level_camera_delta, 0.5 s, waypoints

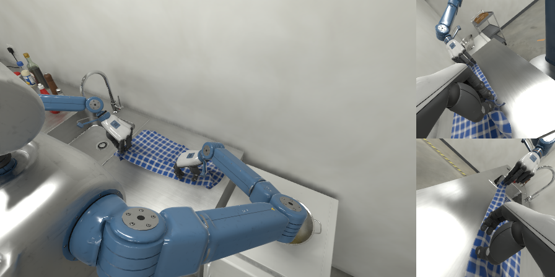R -76 1038 714, -1 100 1, -94 -1 33, 46, tips 22 33 177, 34 100 178, 9 100 178, -14 57 94, -31 55 84. L -433 970 836, 0 100 0, -90 1 44, 0, tips 23 -50 175, 34 -66 177, 8 -63 174, -14 -61 79, -31 -60 72. Camera 1149, 2 72 69, 100 -3 0

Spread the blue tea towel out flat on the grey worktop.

R489529502501499500500t500500500i500500500m500500500r500500500l500500499 L500500500t502474490i495513494m499509494r500500500l501501500
